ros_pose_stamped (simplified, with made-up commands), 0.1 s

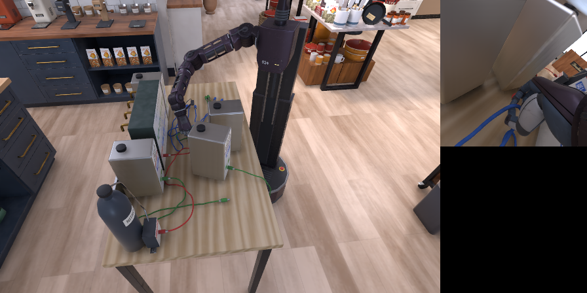R 525 -287 965, -9 6 -99, 71 71 -2, 0, tips 15 30 90, 17 38 90, 5 38 53, -8 36 47, -18 35 42. Base. Camera 1309 255 1830, -64 -30 -71, -42 91 0
pose: {position: {x: 0.5248, y: -0.2870, z: 0.9648}, orientation: {x: -0.383, y: -0.922, z: -0.010, w: 0.055}}
gripper: {position: 0.0000}
thumb: {thumb_x: 0.0147, thumb_y: 0.0297, thumb_z: 0.0899}
index: {index_x: 0.0170, index_y: 0.0383, index_z: 0.0902}
middle: {middle_x: 0.0054, middle_y: 0.0379, middle_z: 0.0531}
ring: {ring_x: -0.0080, ring_y: 0.0356, ring_z: 0.0470}
little: {little_x: -0.0182, little_y: 0.0350, little_z: 0.0424}
base: {forward: 0.0000, left: 0.0000, turn_left: 0.000}

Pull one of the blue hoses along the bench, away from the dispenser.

pose: {position: {x: 0.5246, y: -0.2861, z: 1.0082}, orientation: {x: -0.446, y: -0.890, z: -0.027, w: 0.096}}
thumb: {thumb_x: 0.0151, thumb_y: 0.0341, thumb_z: 0.0882}
index: {index_x: 0.0175, index_y: 0.0341, index_z: 0.0871}
middle: {middle_x: 0.0054, middle_y: 0.0379, middle_z: 0.0530}
ring: {ring_x: -0.0090, ring_y: 0.0366, ring_z: 0.0471}
little: {little_x: -0.0179, little_y: 0.0347, little_z: 0.0427}
base: {forward: 0.0000, left: 0.0001, turn_left: 0.000}
